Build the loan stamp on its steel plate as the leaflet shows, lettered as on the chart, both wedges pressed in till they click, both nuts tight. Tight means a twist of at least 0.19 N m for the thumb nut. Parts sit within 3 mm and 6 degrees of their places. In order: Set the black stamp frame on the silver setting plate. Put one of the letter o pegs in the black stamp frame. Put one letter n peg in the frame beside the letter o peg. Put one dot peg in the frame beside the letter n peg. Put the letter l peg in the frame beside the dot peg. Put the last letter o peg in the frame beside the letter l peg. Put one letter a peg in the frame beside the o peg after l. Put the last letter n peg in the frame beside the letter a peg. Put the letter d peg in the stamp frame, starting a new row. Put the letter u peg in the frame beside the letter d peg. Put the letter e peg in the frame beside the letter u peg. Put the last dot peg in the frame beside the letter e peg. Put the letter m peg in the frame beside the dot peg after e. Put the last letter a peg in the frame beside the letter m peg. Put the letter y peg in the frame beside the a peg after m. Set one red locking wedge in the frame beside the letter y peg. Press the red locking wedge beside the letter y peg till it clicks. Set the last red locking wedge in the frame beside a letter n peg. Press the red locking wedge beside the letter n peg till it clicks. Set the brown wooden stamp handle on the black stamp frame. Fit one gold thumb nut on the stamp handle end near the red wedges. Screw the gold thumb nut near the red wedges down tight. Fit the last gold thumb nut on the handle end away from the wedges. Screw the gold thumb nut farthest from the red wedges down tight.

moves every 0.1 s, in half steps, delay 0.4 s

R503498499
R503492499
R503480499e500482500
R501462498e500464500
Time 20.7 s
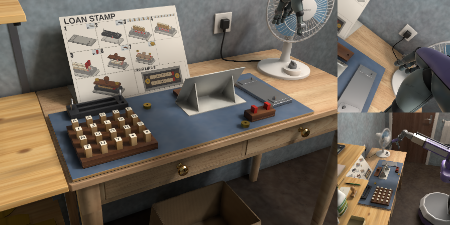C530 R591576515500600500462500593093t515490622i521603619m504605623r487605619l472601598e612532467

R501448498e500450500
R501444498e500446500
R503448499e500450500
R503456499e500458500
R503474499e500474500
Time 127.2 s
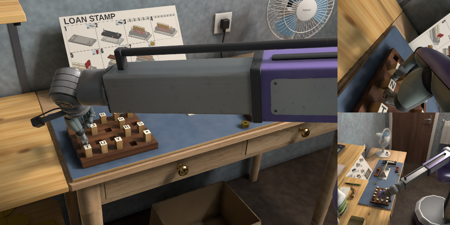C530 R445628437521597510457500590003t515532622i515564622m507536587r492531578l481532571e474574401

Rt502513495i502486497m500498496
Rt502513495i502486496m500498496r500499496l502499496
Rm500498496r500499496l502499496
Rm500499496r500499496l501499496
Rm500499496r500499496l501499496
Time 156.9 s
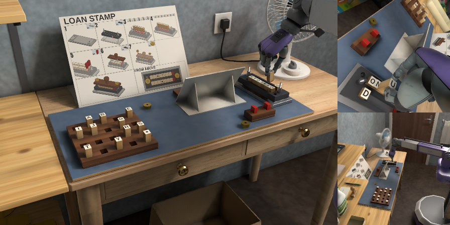C530 R587615517505598518411513456000t515535621i516563622m507533570r492529564l483531556e608559497

hold
hold
hold
R498500499
hold
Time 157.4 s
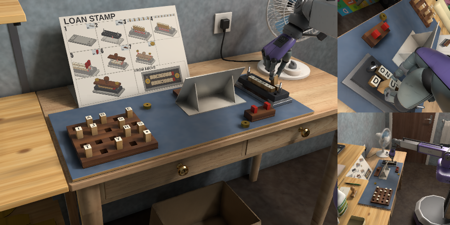C530 R590619519506598519414514452000t515535621i516563622m507533570r492529564l483531557e611563502

Rt502510497
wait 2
R502500496501500503500
R503504497
R503508497501500503500
R503508499501500503500
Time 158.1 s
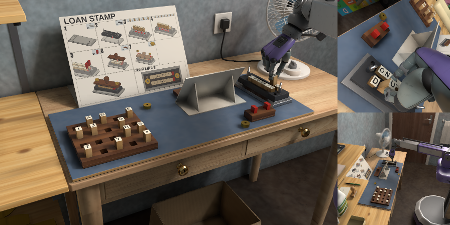C530 R590619519506598519414514452000t516535621i516563622m507533570r492529564l483531556e611563502

R499506497
R497502497500502500500
R493500495498502499500
R499502497492500503500
R506504500487500512500
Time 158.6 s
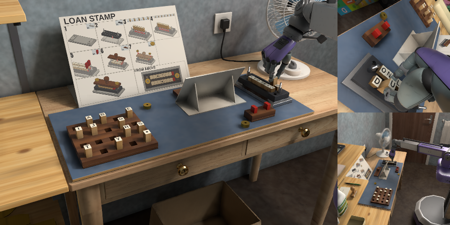C530 R590621519504598519413513452000t516535621i516563622m507533570r492529564l483531557e612565501

R511506505482500517500
R512508503485500516500
R512508503490500515500
R511508500491500516500
R508508501494500510500
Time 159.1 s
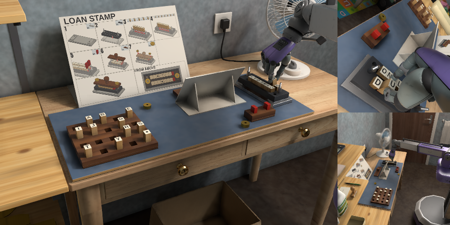C530 R589622519501599515413508452000t516535621i516563622m507533570r492529564l483531556e613567503

R504510500496500505500
R503512499
hold
R503504499
R501500498
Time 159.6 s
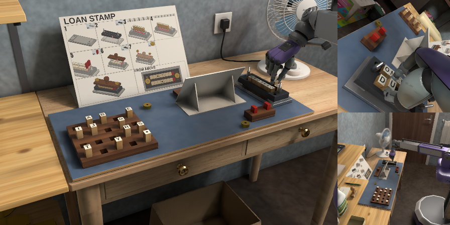C530 R591624519489599505413493452000t516535621i516563622m507533570r492529564l483531556e620572508

hold
hold
R504498500t500506498i501492499
R506498500t500501500i500498500
R506496502t500499500i500500499r500500499
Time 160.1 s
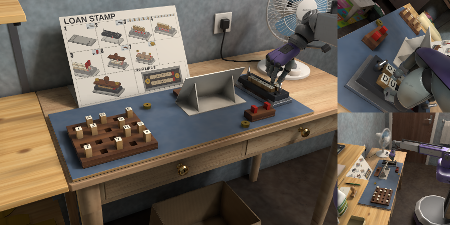C530 R591626519489599504413492452000t516535621i516563622m507533570r492529564l483531556e620574508

R506494502i500499500r500500501
R504486502t500498500i500500499r499500500
R499474497500502500500r500500499
R477448488500514500500t500498500i500499499r500500499
R450426480501524498500i501499499
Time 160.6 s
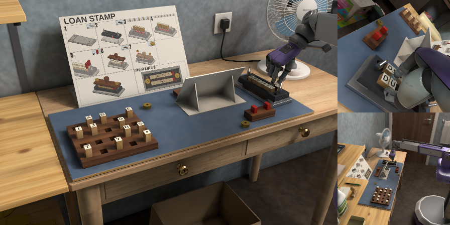C530 R592626519488599504413492452000t516535621i516566623m507533570r492529564l483531557e620574509

R424418469501534498500t500495500i500502500m500500506r500500504l500500506
R413424465501538498500t500494500i500503500m500501506r499502509l500500505
R404438461501540498500m500502508l500501509
R398452459503540499500i499501500m500501504r499501505l500500504
R391470456503542499500m499500507r500501503l500500504
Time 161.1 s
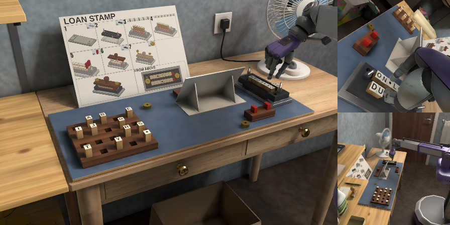C530 R588617518490599505409493459001t515533621i516565623m507533570r492529565l483531557e617566505

R389484455502542501500m499501506r500501503l500500502
R388494457500542500500m499502507r500501503l500501502
R388498457501540498500m500501503l500501502
R384498455503540499500m500501503l500501504
R386498456503540499500m500501501r500500501
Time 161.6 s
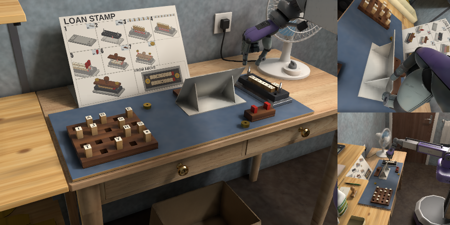C530 R563603508495599509400496492009t515527621i515568623m507534580r491530574l483531565e598553485

R386498456503542499500
R386498456501542498500
R384502455501540498500
R386508456503540499500
R390520458503540499500
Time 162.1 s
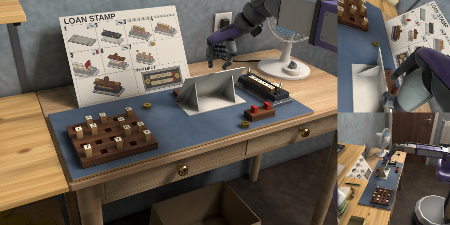C530 R532602497501599510405498531010t515527621i515568623m506536587r491531578l482532570e568552462

R392530458503540499500
R394538459501540498500
R394540459500542500500
R395542460502542501500
R399542461503540499500
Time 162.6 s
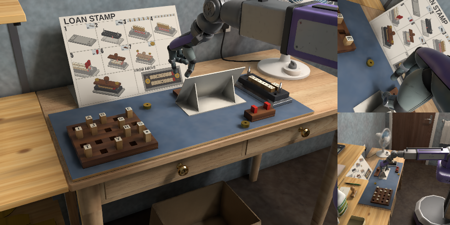C530 R507604487506599510420499559010t515527621i515568623m506536587r491531579l482532570e544553449

R414548467501534498500
R435550474501528498500
R465534486500518500500
hold
hold
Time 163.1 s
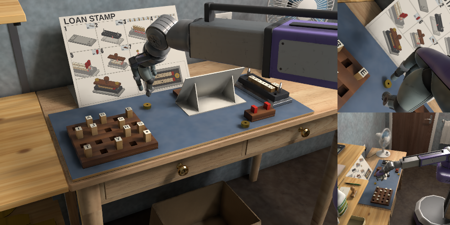C530 R480615477511599508445500583010t515527621i515568623m506536587r491531579l482532570e514562437

hold
hold
hold
R504496502
hold
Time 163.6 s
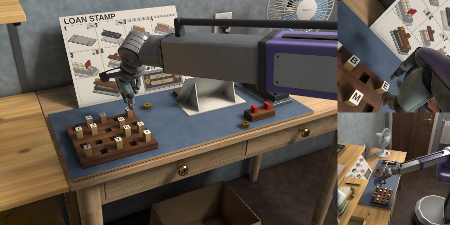C530 R471622474512599506457500590010t515527621i515568623m506536587r491531579l482532570e501568434

hold
R503498499
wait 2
R502510501
R500520500
R500526500
R500524500
R502516501
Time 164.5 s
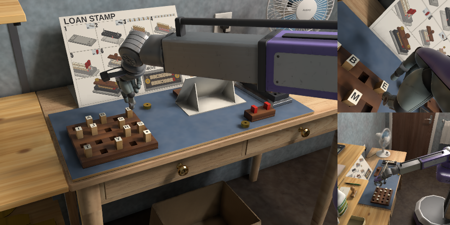C530 R472622474512599506457500590010t515527621i515568623m506536587r491531579l482532570e502568434

hold
hold
hold
Rt500502500
Rt500503501i500498500
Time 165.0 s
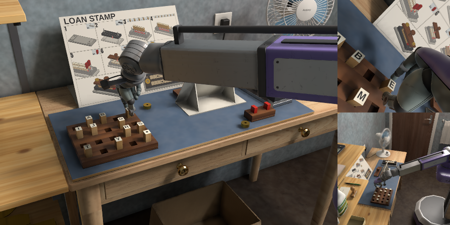C530 R471628474512599506457500590010t515527621i515568623m506536587r491531579l482532570e501573434

Rt500503501
Rt499504500i500498500
Rt499505500i500498500
Rt500505500i501497500
Rt500504500i500497500
Rt500504500i500496499
Rt500503499r500500499
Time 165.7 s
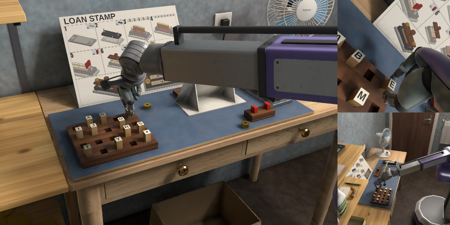C530 R471628474512599506457500590004t515532622i515566623m506536587r491531579l482532570e501573434

Rt501508497i501492499m500499497r500499497l500500499
Rt502513494i502487497m500498496r500499496l501499496
Rm500498496r500499496
Ri502486497m500498496r500499496l502499496
Ri502487497m501498496r500499496l501499496
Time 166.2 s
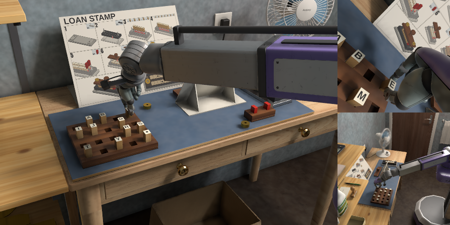C530 R471628474512599506457500590001t515534622i515564622m506536586r491531579l482532570e501573434

Rt501512496m501499496r500499496l501499496
Rm500499496r500499496l501499496
Rm500499496r500499496l501500497
R503492499i502489497m500499496r500499496
R503460499t502514495m500499496r500499496l500501498
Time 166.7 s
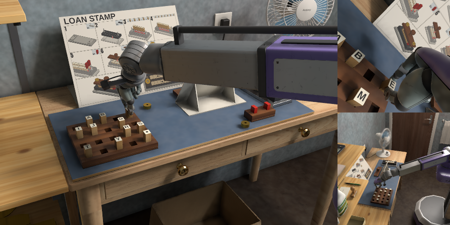C530 R471628475512599506457500590000t515535621i516562622m507533580r492530573l484530563e501573434

R509428499500496500500
R539420501501484498500m500500497r500500496l500501498
R573438501499470497500
R599462506498462495500
R615480510498458495500t501512495m500501498r500500497
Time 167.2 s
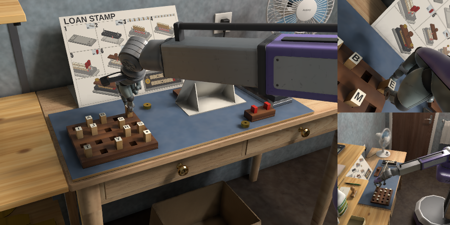C530 R471623475512599506457500590000t515535622i516563622m507532574r492528568l484531558e501571434

R620490514498458495500
R619492516498458495500
R617492521498458495500
R619492525498458495500
R615494529500458496500
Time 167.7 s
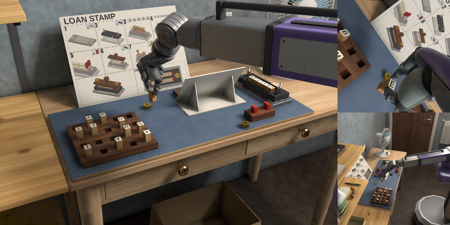C530 R492612476513599509433502574000t515535621i516563622m507532571r492528565l484531556e522559436

R614496533500458496500
R613498540498458495500
R615500542498458495500
R610502547498458495500
R609502551499458493500
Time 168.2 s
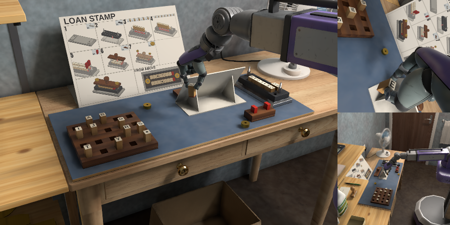C530 R521611482513598513411506546000t515535621i516563622m507533570r492528565l484531556e553557445

R607502556499458493500
R606502558499458493500t502512496i501487497r500501498
R603504561499458493500
R599504564499460493500
R597502570499460493500
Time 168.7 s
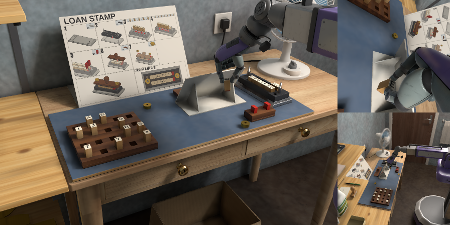C530 R548611494512598516401510511000t515535621i516563622m507533570r492528565l484531556e577557461

R595504573499458493500
R591510574497458492500
R584518571497460492500
R561530553498470495500
R534536529499482497500
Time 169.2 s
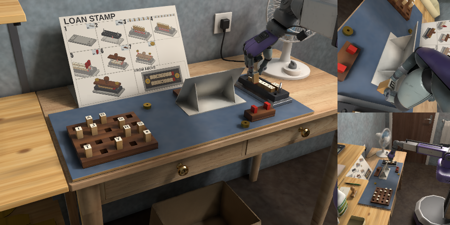C530 R573612510509598520404514476000t515535621i516563622m507533570r492529564l483531556e597557483

R513526510
hold
R501500498
hold
hold
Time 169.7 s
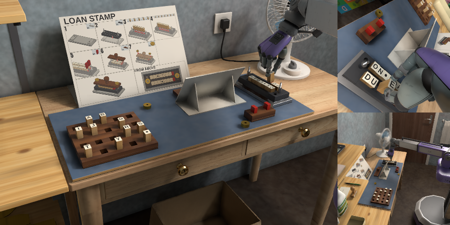C530 R588619523507598520414516452000t515535621i516563622m507533570r492529564l483531556e608561504

hold
hold
R499498497
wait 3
R503500499
R503504499499500502500
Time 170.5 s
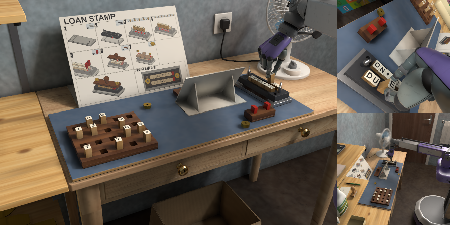C530 R588619523508598520414516452000t515535621i516563622m507533570r492529564l483531556e608563504

R503508499498502504500
R501508498
R501506498
R497502497
R493500495498500499500
R495500496495500502500
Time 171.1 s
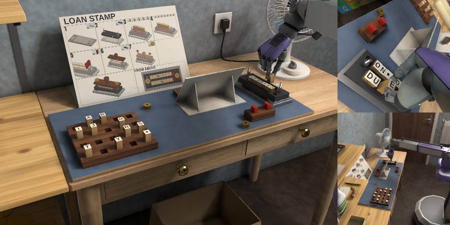C530 R588620523507598519414515452000t515535621i516563622m507533570r492529564l483531556e609564504

R504502500488500508500
R511504505483500515500
R513508505484500517500
R512508503489500517500
R511508500491500516500
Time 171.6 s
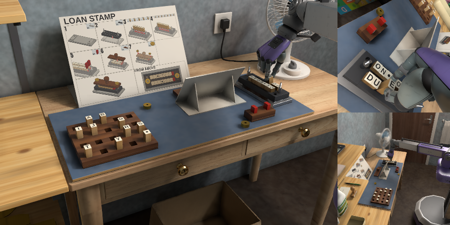C530 R587622522505598517413513452000t515535621i516562622m507533570r492529564l483531556e609566506

R509508499493500512500
R506510500
R504510500
R503510499
R502508496
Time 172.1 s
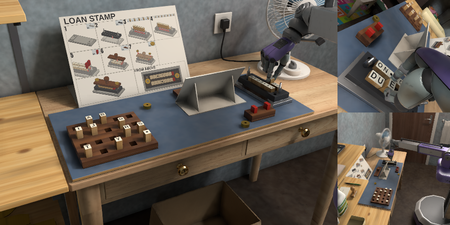C530 R589623523493600507413497451000t515535621i516563622m507533570r492529564l483531556e616570511

hold
R503500499
hold
hold
R504498502t501507498i501492499r500500499
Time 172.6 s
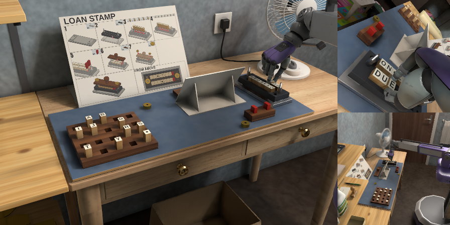C530 R589626522490599505413494452000t515535621i516563622m507533570r492529564l483531556e617574512

R506498502t500501500i500499500r500500499l500500501
R507496503t500499500i500501500r499500500l499500500
R506494500r499500500l501500500
R504486500t500498500i500499500r500500499l501500500
R499476497500502500500t500498500i500499500r501500500
R476458479500514500500t500495500i500501500
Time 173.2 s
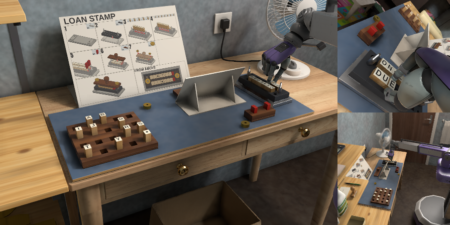C530 R590626523490599505413494451000t515535622i515564622m507533570r493529564l483531556e618574512

R447446459500526500500t500494500i500503500m500501504r499501506l500500506
R425450440501534498500t500495500i500503500m500501510r499501507l500499507
R414462431501538498500i500501500m500500510r499500504l499500506
R410470429501540498500m499502509r500501503l499501509
R410474429503540499500m499503505r500501503
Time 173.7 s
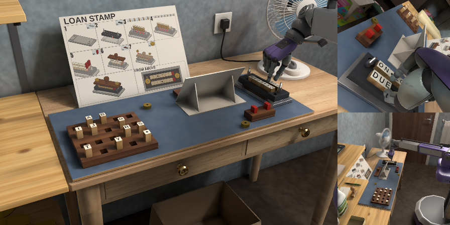C530 R589622522491599505411494454002t515532621i515566623m507533570r493529564l483531556e617570510

R409484426503542499500m500502504r500501503
R409492426502542501500m500501503r499501503
R407498426500542500500r499501503l500501502
R408504428501540498500m500500502l500501502
R406506428503540499500r500500502
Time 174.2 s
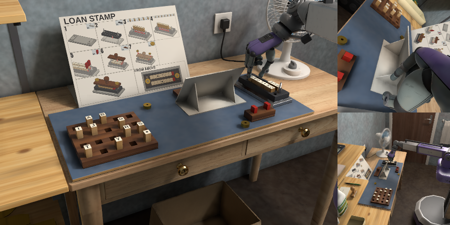C530 R568613506495600508401496485009t515527621i515568623m506535583r492530573l482531567e601561485

R408508428503540499500r500500501l501500501
R408508428502540501500
R408508428502540501500
R408508428503542499500
R408508428501542498500
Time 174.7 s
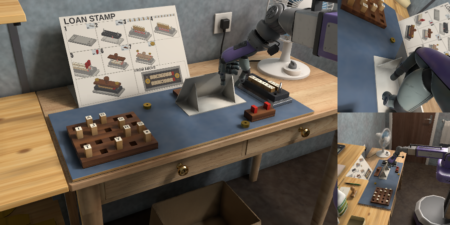C530 R545613488500600510402498521010t515527621i515568623m506536587r491531578l481532570e582560458

R408506428501540498500
R408506428500540500500
R407506430502540501500
R409508431503542499500
R409508431501542498500
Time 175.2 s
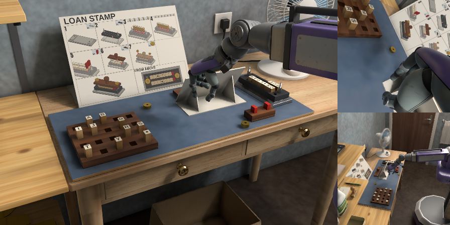C530 R522615471506599510416500554010t515527621i515568623m506536587r491531578l482532571e560562434

R411510432501540498500
R424520441500536500500
R441530454500528500500
R467522474500518500500
R489508491
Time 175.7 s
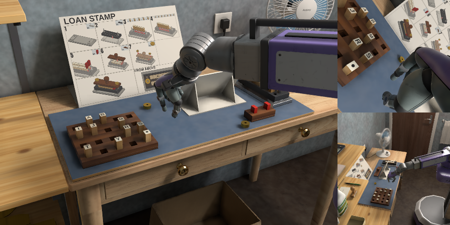C530 R496618451511599508442500582010t515527621i515568623m506536587r491531578l482532571e528564412

hold
hold
hold
hold
R504498502
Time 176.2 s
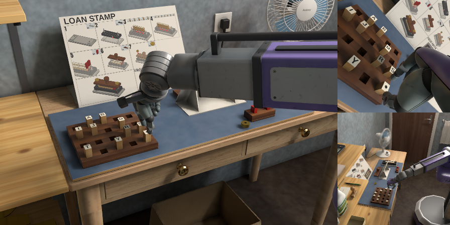C530 R486622443513599506457500590010t515527621i515568623m506536587r491531578l482532571e517568406

hold
hold
hold
R502510501
R502520501
R502526501
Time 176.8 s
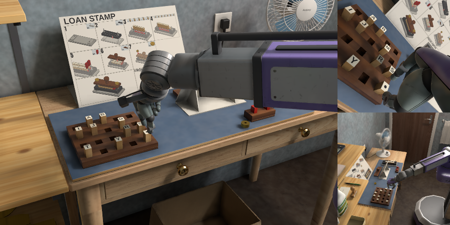C530 R486622443513599506457500590010t515527621i515568623m506536587r491531578l482532571e518568406

R504524502
R504514502
hold
hold
Rt500501501i500499500
Rt500504501i500496500
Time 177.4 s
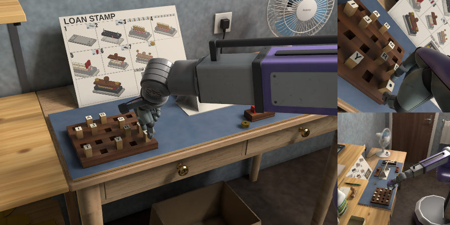C530 R486627444513599506457500590010t515527621i515568623m506536587r491531578l482532571e517572406

Rt500504500
Rt500505500i500496500
Rt500505500i500495500
Rt500505500i501495499
Rt500501499i500499500
Rt501506497i501494499m500500499r500499498l501500499
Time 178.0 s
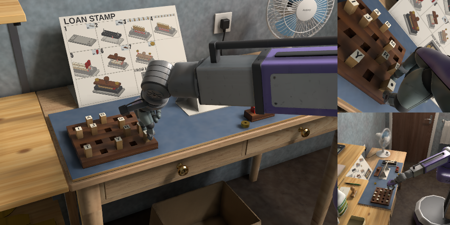C530 R486628444513599506457500590005t515531622i515565623m506536587r491531578l482532571e518572406

Rt501511496i501489498m500498496r500499496l502499496
Rt501513495i502486496
Ri502488497m500498496r500499496l502499496
Rt502515495i502487496m500498496r500499496l502499496
Rm500498496r500499496l501499496
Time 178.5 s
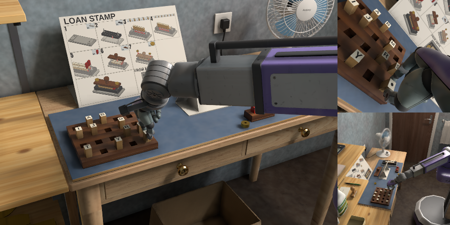C530 R486628444513599506457500590001t515533622i516563622m506536586r491531578l482532570e518572406

Rm500499496r500499496l501499496
Rt502514495m500499496r500499496l501500497
Rm500499496r500499496
R502480501m500499496r500499496l500501498
R502446501
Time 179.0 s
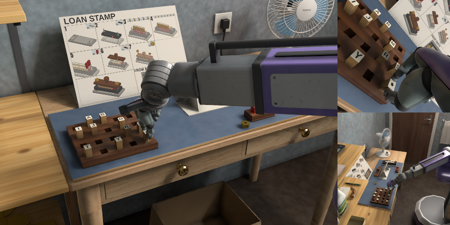C530 R486628444513599506457500590000t515534622i516562622m506532580r492530572l483530563e518572406

R515424510500492500500m500500497r500500496l500501498
R536422528499478497500
R560440548497468497500m500500497r500500497
R578462562497464497500
R586476569499462497500m500501498r500500497
R589480573500462496500
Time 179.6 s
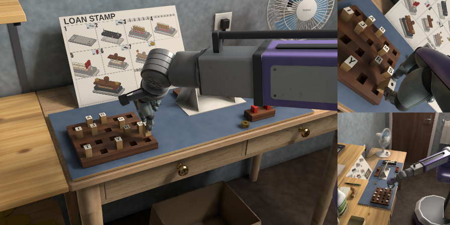C530 R488618445513599507454500589000t515534622i516562622m507532573r492528567l483531558e522562409

R587482572500462496500
R589482573500462496500
R589482573500462496500
R589482573500462494500
R588482570500462494500
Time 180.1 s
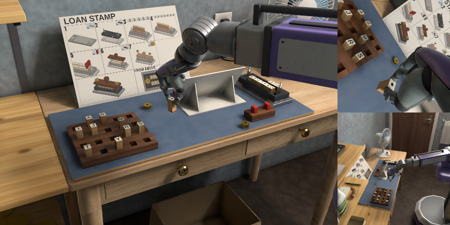C530 R505610459514599509431503572000t515534622i516562622m507532571r492528565l483531557e540557422

R589480573500460496500
R591480574498460495500
R589482573498462495500
R590482571500462496500
R590482571500462496500
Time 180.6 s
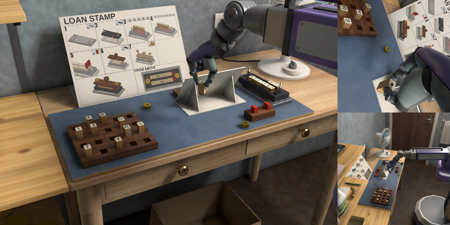C530 R529605479514598513410507543000t515534622i516562622m507533571r492528565l483531557e565552446

R588482570499462493500
R589482573499462493500
R589492573498460495500
R586510569500462496500
R581532567500462494500
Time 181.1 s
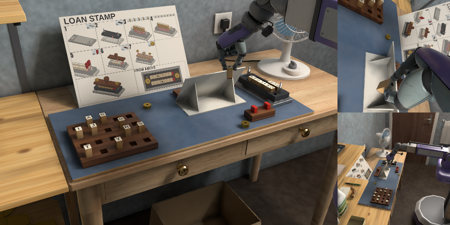C530 R549601496512598516401510514000t515534622i516562622m507533571r492528565l483531557e579548464

R580548565499462493500
R575560560498462495500
R572564557498462495500
R557562545500468496500
R534552527500480496500
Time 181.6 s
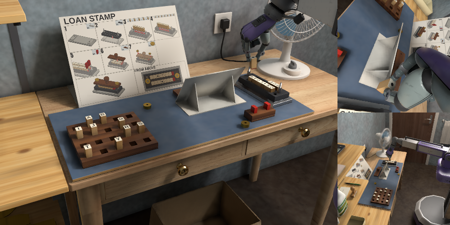C530 R570602514510598520403514480000t515534622i516562622m507533571r492528565l483531557e596548488

R516536509501490498500
R506516502
R501504498
hold
hold
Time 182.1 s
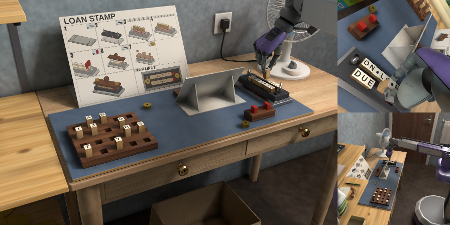C530 R585617526508598521413517454000t515534622i516562622m507533571r492528565l483531557e606561507

hold
hold
hold
R502496496
hold
R501498498
